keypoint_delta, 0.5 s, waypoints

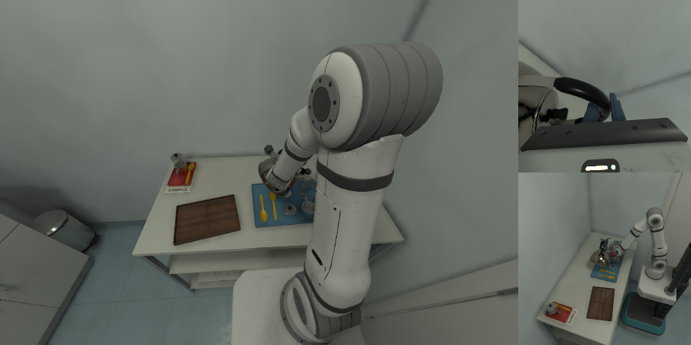R 163 441 563, 44 17 88, 37 -93 -1, 18. Base. Camera 1571, 0 72 69, 100 0 0

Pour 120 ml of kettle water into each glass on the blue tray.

R481505498511474500495507500 B500500500
